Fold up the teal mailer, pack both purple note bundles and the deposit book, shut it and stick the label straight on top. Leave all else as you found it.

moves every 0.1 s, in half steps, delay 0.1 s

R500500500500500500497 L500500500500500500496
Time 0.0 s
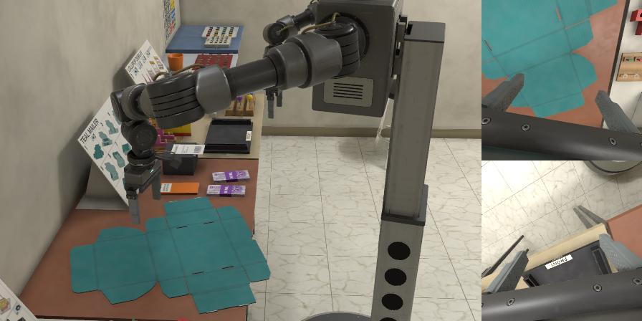C527 R537717767500600500467500406110e590620779 L441702572500600500467500406110e468609524

R500480500 L501482502
R500448500500500500492 L502452504500500500490e496462500
R499408498500494500500 L513424518503514501500e495432498
R497380495499486503495e514440511 L528406538503536503493e495412504
R490372474497468503500e501426511 L549414563506560504500e493426519
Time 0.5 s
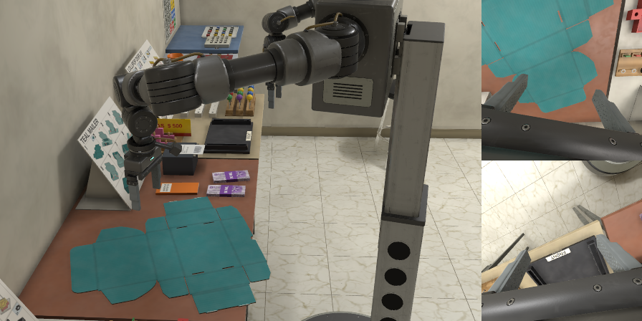C527 R537704766500600500470500405097e592616780 L442692574499600501461501408093e468602524

R476378443498450505495e477420506 L565432589508580503492e488450532
R460408408496436506500e441434501 L576458604510590502500e482470548
R444442383496430506495 L576472608511594504493
R437466368495430504500 L575476611511594504500
R436478360495430504495 L579478614511594504495
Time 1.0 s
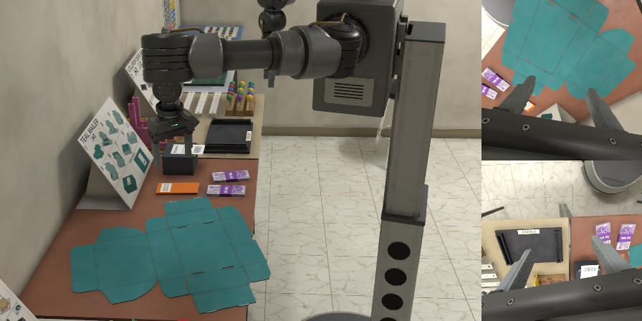C527 R528681747495600496517497401087e584600781 L459678597499600509410503456078e465590532

R436480362496430506500e367436460 L576478608511588504500
R439482363495430509494e364414444 L571480597510580502497
R441478367495432509500e372434433 L559482576508566503500
R439480358494432507496 L545486559507552501500
R439480367494434507500 L528492538504532500500
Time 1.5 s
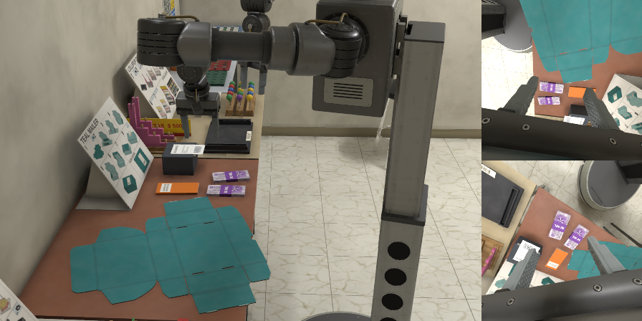C527 R512676713493599490570497428072e551589770 L476673621504599516403501523070e460587552

R444484378496440506500
R453486398496450506500
R466490421498462505500
R480492452497476503500e468492464 L502500499501500502500
R493496479498488501497
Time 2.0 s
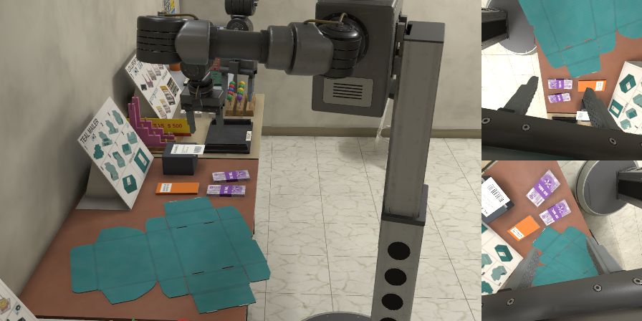C527 R500673687494599485594500465072e528587752 L478673624506598516405501532070e460587557

R499498498498498501497 L501498502500500500500
R501500502498500501497
hold
R500500500
hold
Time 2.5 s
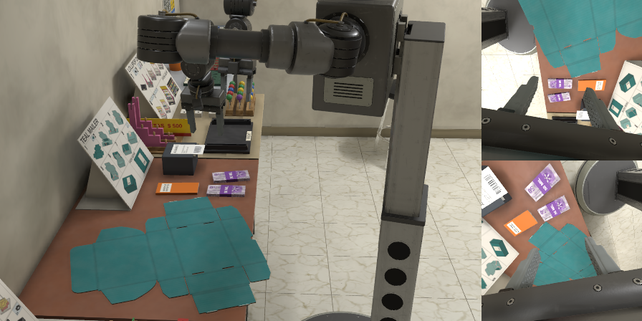C527 R500672686495598483595500468069e526586751 L479672624506598516405500532070e460587557

hold
hold
hold
R500506500e499504498 L500506500e501500502
R500520500e499518498 L500520500e501514502
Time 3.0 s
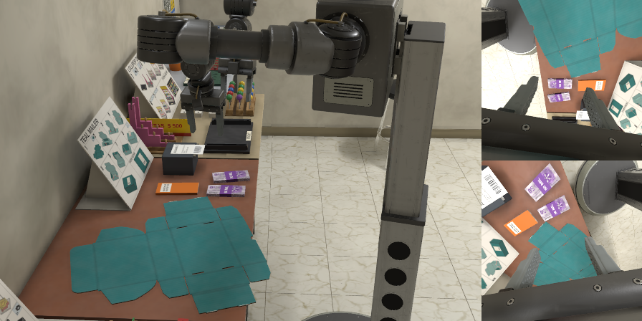C527 R500673686494598483595500468069e527586751 L479672624506598517405500532070e460587557

R500536500e499536498 L500538500e501534502
R500546500e499546498 L500546500e500546500
R500546500e499546498 L500546500e500546500
R500536500e499536498 L500534500e502536499
Re501518497 L502520499
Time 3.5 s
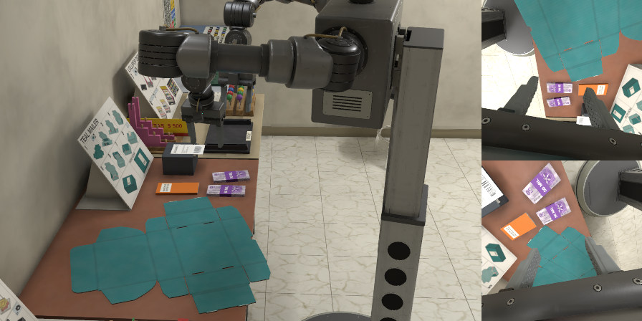C527 R500682686495598483595500468069e526595751 L478682624506598517405500532070e460595557

hold
hold
hold
R500502500
hold
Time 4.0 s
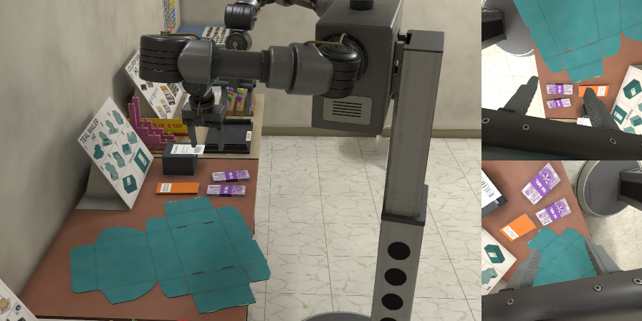C527 R500683686494598483595500468069e527597751 L479684624506598517405500532070e460597557

B500500503
B500500512
B499500526
R498500496 B499500540
L499500494 B499500552
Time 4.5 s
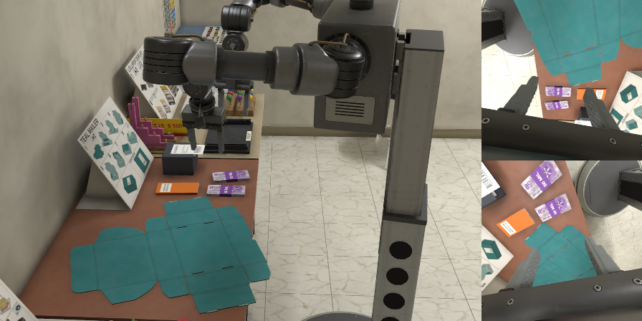C527 R497684681495598483596500473069e522597748 L479684619505598517404500527070e462597552

B498500561
B498500568
R502500499 B498500572
R502500499 L502498499 B498500572
B498500570
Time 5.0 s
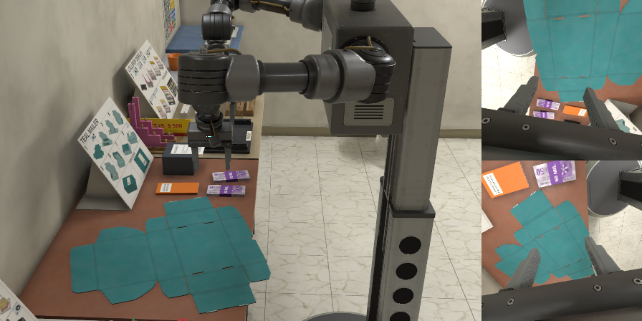C527 R485684655500598482600500497069e495597728 L484684590501598518400500503070e483597523

B498500564
B498500555
B499500545
L500500504 B500500532
R500500504 B500500518
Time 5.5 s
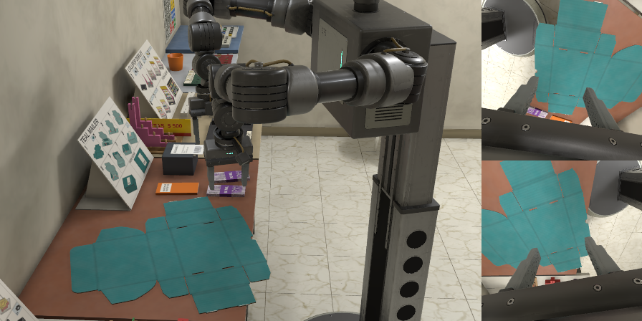C527 R481684631504598483598500519069e474597703 L493683567497598517402500482070e509597500

L498500505
R500500504
hold
hold
hold
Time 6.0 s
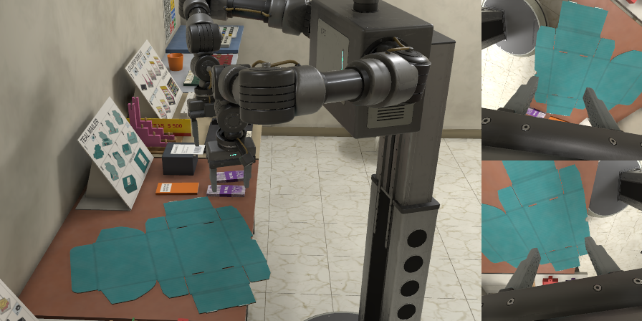C527 R481684630504598483598500520069e471597699 L494683566497598517402500480070e512597498

hold
hold
hold
R485528496497500499500 L503520525498500501500
R467560491495498498500 L506542550496498500500
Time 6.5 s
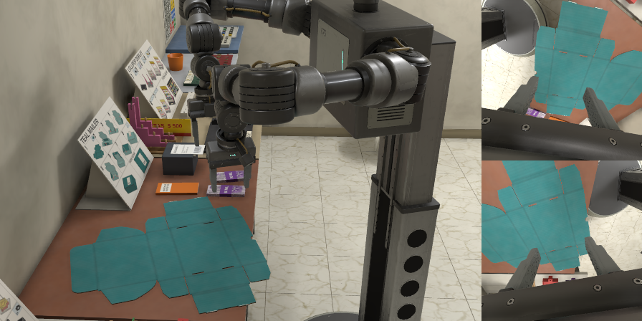C527 R481684629504598482598500521069e471597699 L494684566496598517402500480070e512597498

R450588488492498497500 L507560572493498499500
R441598487490498498500 L505568583491498500500
R441604486489498501500e500574496 L508572589492498502500
R441606483489498501500 L511572590492498502500
R443604482489498501500 L511570587494498501500
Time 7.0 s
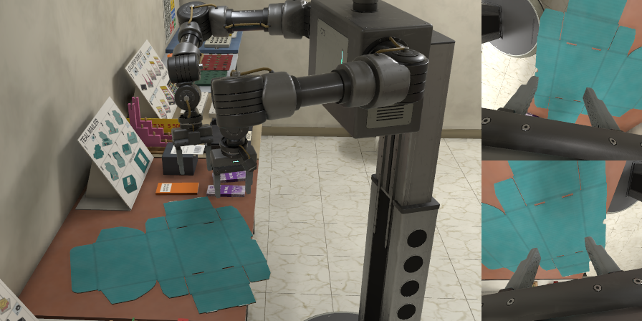C527 R468707626506597476597499523069e470613699 L496700585496599511402499478070e501608519

R443604482490498498500 L511572585494498501500
R443606482490498498500 L509574586492498502500e484552613
R447608480491498500500 L508572589492498502500
R460610481492498502500 L508572589492498502500
R476606480e516570444 L510572588492498502500
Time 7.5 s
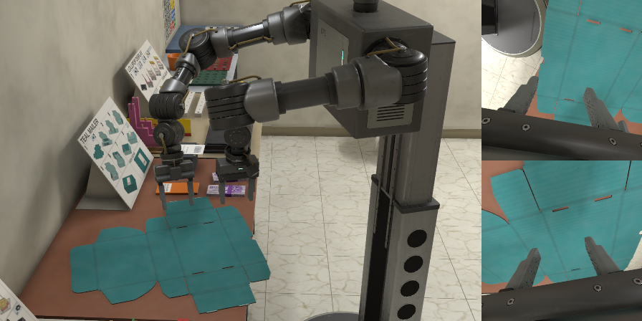C527 R454733622509595469597499525069e472632691 L498718607496600504403497476070e495622547

R488588484 L508578580495498503500
R496566486498500501500 L508584571495498503500
R500544491 L505594555e535582567
R500528496 L502596539e541590541
R499518498 L499584518e539584517
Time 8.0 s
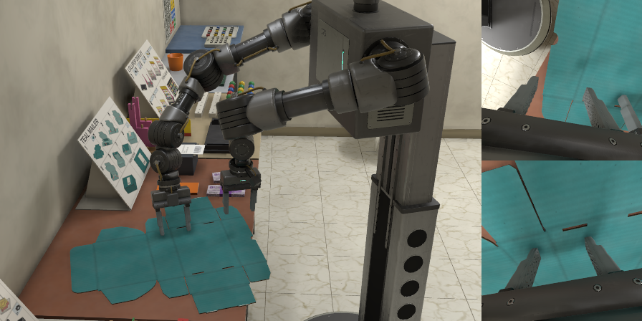C527 R452751619509594467597500525068e476646680 L500739625495600499403495475070e501639572

R500520500 L498566505e532566507
R500522500 L496540500e518538501
Le505516497
hold
hold
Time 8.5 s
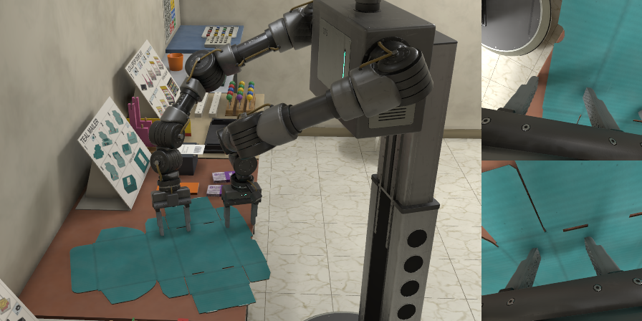C527 R452751619509594466597500525069e476646680 L500751627495600499403494475070e508652575

hold
hold
hold
L493502499
L492502497
hold
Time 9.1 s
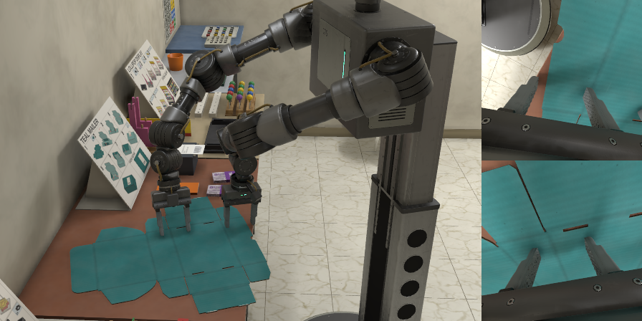C527 R452751619509594466597500525069e476646680 L500751627494600499403494475070e507652574

hold
hold
L493508499
L486512498
R503522501 L480512496
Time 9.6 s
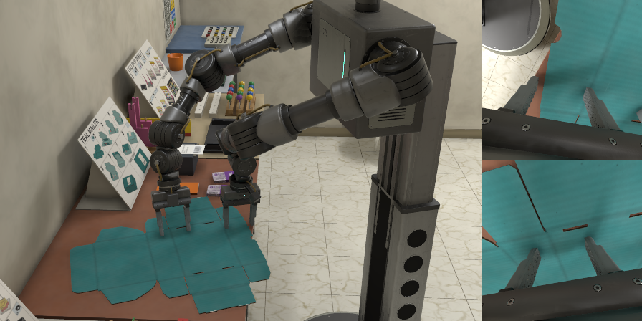C527 R452751619509594466597500525069e476646680 L499751626494600499403494475070e507652574

R504522500 L476506496
R505522502 L480494496
R507522501 L483480497
L480470496
L476466496
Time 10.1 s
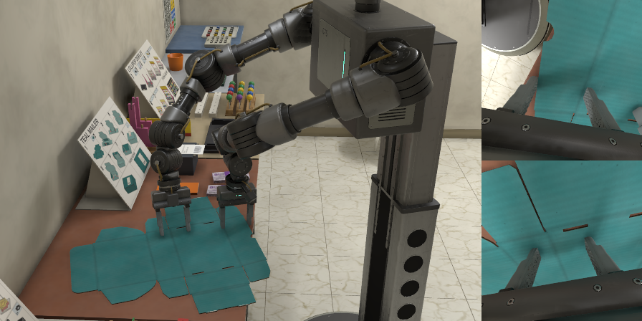C527 R452751619508594466597500525069e476646680 L497750626496600499403496476071e507652574

L471464494499498503500
L465462492
L457460489499498507500
L450460488497498512492
L445464486496498520500
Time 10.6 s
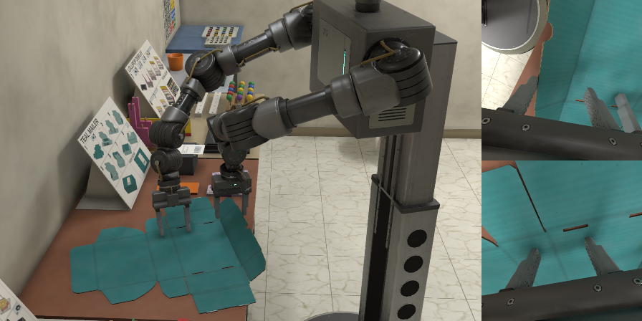C527 R452751619508594466597500525068e476646680 L493740625495600499403495476071e504646572

R507522501 L442472485495500527484
L442484485496500535500
R504522500 L447498485501502539491
R503522501 L453510489508504541500e496502473
R502522499 L460520490511506539500
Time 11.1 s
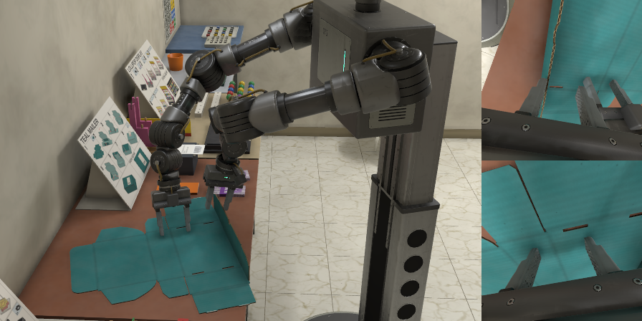C527 R452751619508594467597500525068e476646680 L482733622472596498407473477045e501640569

L468532493514506531500
L479542492515508522506e508538450
R500522500 L491530480514506511500
L508516465513504500507
L518512448515504493500
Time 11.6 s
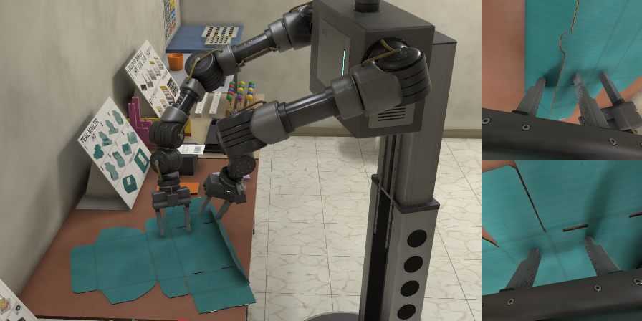C527 R452751619509594466597500525068e476646680 L478737619455589511412459477056e501644559

L519514436515504489515
L519522427518504481500e509494395
L520530425519504474514
L514536425518504467500
L511540433516504464500
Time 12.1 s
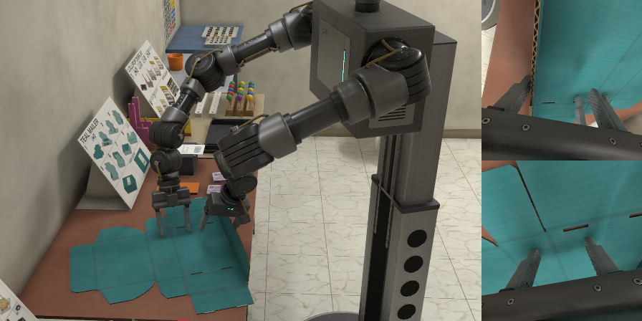C527 R452751618508594466597500525069e476647680 L484742604470592525406476475085e502644535

L507546448513502461500
L507546464511500462500
L504534480506500475500
R503518503502498499503 L500524491
R504494509 L502520499
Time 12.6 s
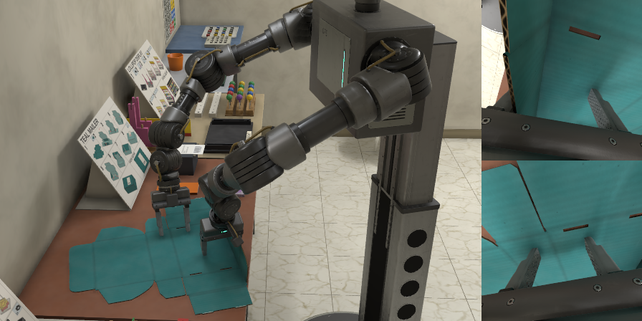C527 R452751618508594466597500524069e476647680 L486750594495594534403504475085e507647525

R508466516503498501506 L505522502
R509432524506500504500 L505522502501500497500
R519414537511500506503e478426557
R532418551515500509500
R545430561517500508503
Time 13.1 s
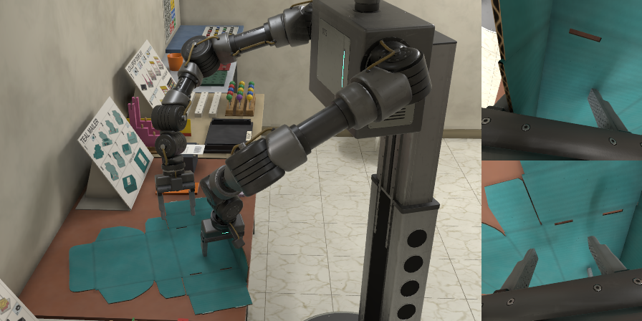C527 R456738624505596472597502525078e473638689 L486751594492594534403501474085e507648524

R553446568517500508500
R559458572516500506503
R563482575515500504500
R561510571512500503500
R542550549508500503500e513528523
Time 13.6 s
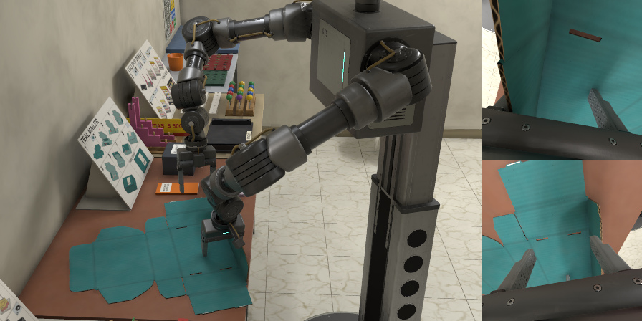C527 R470727641499599484597505525084e473627704 L486751594492594534403501474085e507648524

R521580526504500500504e512548503
R504586509e511552491
R497574503e510546489
R496544500
hold
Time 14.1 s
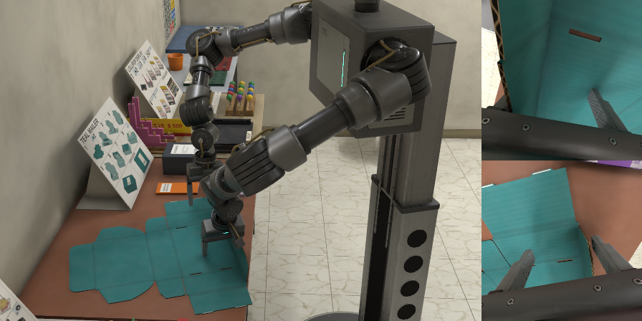C527 R475744647498599487597505525088e476637705 L486751594492594533403500474085e507648524

hold
hold
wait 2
R493504499
hold
hold
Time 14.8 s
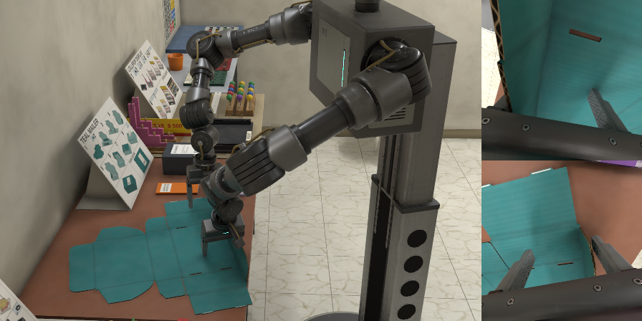C527 R474745646498599487597505525088e476638704 L486751594492594533403500474085e507648524

hold
R478508490493502499500
R458512480489504496500
R446512474491504495500
R447508465497502495500
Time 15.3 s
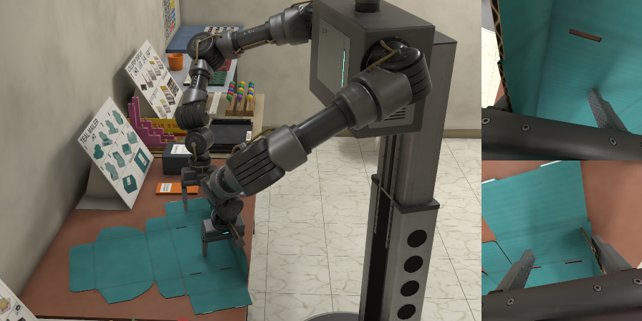C527 R469746644499599483597505523088e477639704 L486751594492594533403500474085e507648524

R452504454500500496500
R462502441502500495500
R478504433501500493500
R494506430503500492500e495506421
R514506434501500493500e498506433
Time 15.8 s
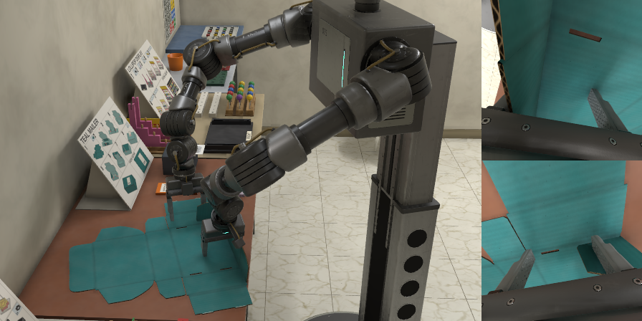C527 R461747631505598483597499523088e474641691 L486751594492594533403500474085e507648524

R532504441502500495500
R552504456502500495500
R560504468
R548502485
R526498495
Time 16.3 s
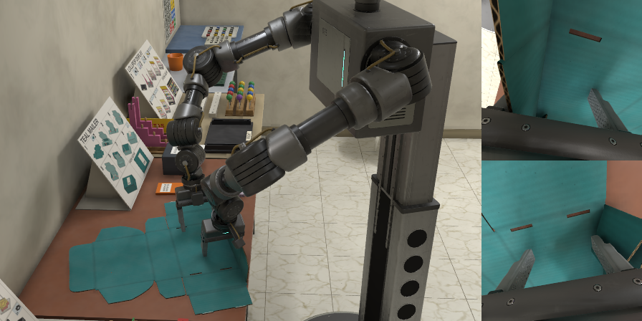C527 R472748620508598485597495523088e475643679 L486751594492594533403500474085e507648524

R495480504
R472458506
R454432510
R446424512500496500497
R444434517502470504500e482432504
